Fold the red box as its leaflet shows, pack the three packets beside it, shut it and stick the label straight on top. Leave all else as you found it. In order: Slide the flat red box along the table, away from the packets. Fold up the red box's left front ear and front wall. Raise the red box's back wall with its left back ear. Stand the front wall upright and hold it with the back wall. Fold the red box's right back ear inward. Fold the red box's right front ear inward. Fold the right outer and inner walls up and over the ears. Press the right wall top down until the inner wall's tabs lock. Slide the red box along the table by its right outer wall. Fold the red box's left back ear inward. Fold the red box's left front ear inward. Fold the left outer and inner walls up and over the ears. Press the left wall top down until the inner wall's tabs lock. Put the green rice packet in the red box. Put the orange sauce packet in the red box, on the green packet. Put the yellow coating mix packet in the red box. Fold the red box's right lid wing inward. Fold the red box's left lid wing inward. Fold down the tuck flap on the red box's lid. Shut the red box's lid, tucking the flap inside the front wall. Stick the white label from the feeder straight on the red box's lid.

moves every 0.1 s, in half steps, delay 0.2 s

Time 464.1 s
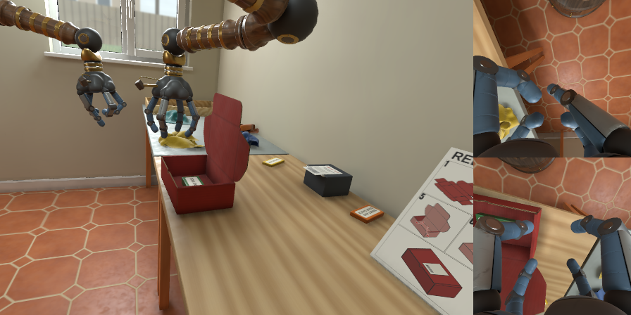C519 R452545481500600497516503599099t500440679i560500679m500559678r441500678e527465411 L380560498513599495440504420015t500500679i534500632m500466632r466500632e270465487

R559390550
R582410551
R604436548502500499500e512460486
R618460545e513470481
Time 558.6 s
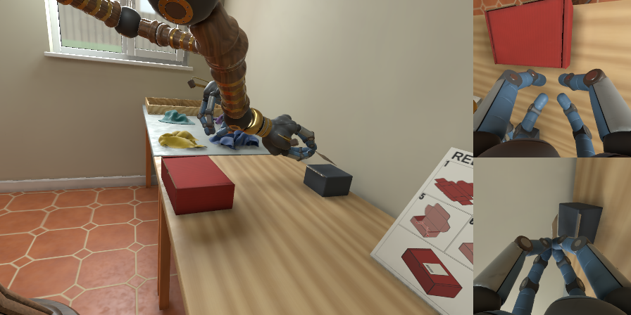C519 R566556463588535532453567558002t500489678i511500678m500510679r490500680e477473357 L488553480498593462408513537035t500530679i529500678m500475675r473500677e390468534

R401492467499498502500r516499490e519482462 L500504485m500498501r499500501
R384490461499498504500t500509495i488500493m498487492r517499490e518478457 L498504483
R380490460t500511494i486500492m498485491r519499488e513486466 L498504483m500499501r499499501
R380492462499500502500t500512493i485500491m498483490r521499487e509490475 L500506484500498500500m500499501
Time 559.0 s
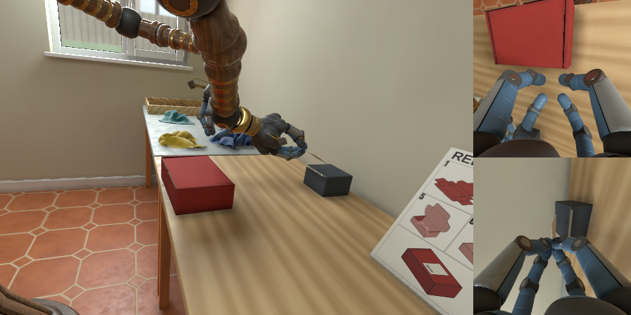C519 R551555458587536533451566557002t500489678i511500678m500511679r490499679e481468348 L488554478498593462408513537037t500530679i529500678m500473677r472501678e391469533

R379494463499498504500 L502506484m500499501
R380494461 L502506484m500499501
R378498461498500501500e501508490 L500506484m500499501
R378502461497498503500m498484490e498510499 L498504483
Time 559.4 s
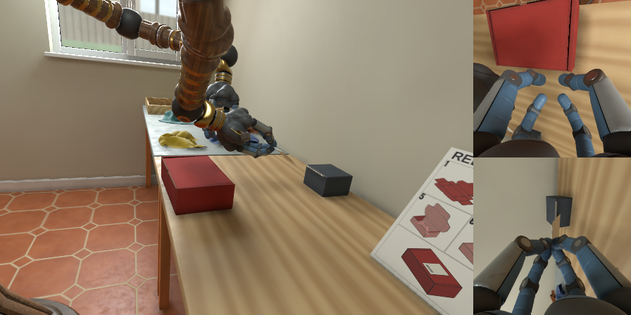C519 R522553449586538534449565556002t500489678i511500678m500510679r490499679e483467341 L489556474498593462408513536039t500530679i529500678m500471678r471500678e392470532

R379504463e495520503 L498504483
R378508461499500504500e492528508 L500506484
R380510462499500504500e489534511 L502506484
R386510463499500502500e487536517 L500506484500498500500
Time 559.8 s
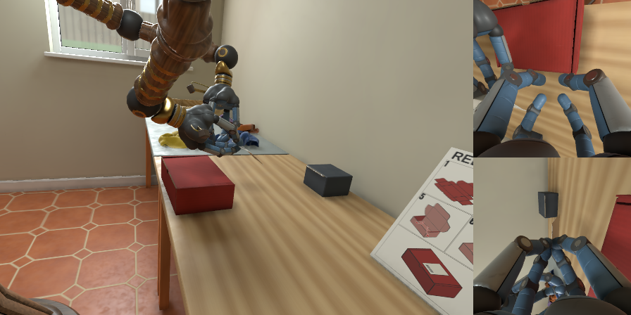C519 R498554442585541535447565554002t500489678i511500678m500510679r490499679e482470341 L489557472498593462408513536040t500530679i529500678m500470679r471500678e393471532

R395510468499500502500m497484490 L500504484
R417508476 L500504485
R443508483498500501500 L500504485
R466512489497500503500 L500506484
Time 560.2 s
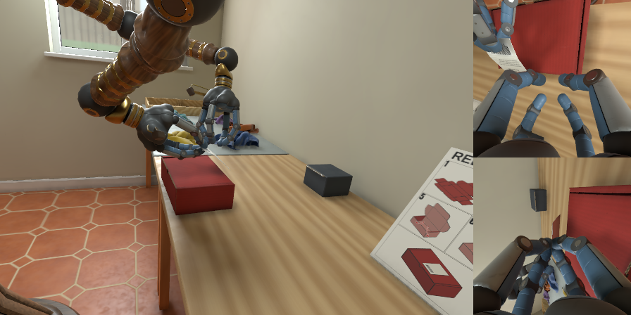C519 R475556434583543535445564554002t500489678i511500678m500510679r490499679e480478344 L489559468498593462407513536040t500530679i529500678m500470679r471500678e395472531

R483520493499500504500t500510494i488500493m497487492r519498488 L500506484502498499500
R493526496499500504500t500508495i491500495m497489494r516498490 L500506484
R495530497499500504500 L500506484500500500500
R489536495e493516504 L500506484
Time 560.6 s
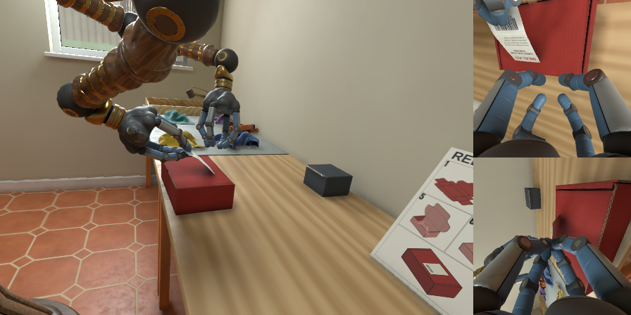C519 R468560432582545535443563553002t500489678i511500678m500510679r490499679e478481345 L490561466499593463407513535040t500530679i529500678m500470679r471500678e396473530

R486536492 L500504485
R491520494 L499500489
R497504497
hold
